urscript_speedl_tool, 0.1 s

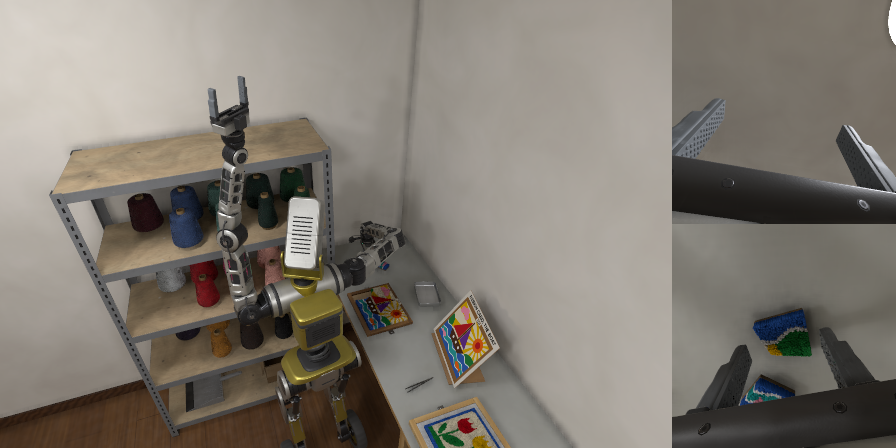R 132 1430 1696, 0 100 0, -22 0 98, 68. L -306 318 1116, 8 -100 -6, -48 1 -88, 110. Base. Camera 1473, -2 58 82, 100 3 0

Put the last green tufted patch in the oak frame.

speedl(in_tool([0.002, -0.004, 0.055, 0.00, 0.00, -0.04]), a=5) # right
rq_move(107) # right
speedl(in_tool([0.000, 0.000, 0.000, 0.00, 0.00, 0.00]), a=5) # left
rq_move(0) # left
set_base([0.000, 0.000, 0.00])
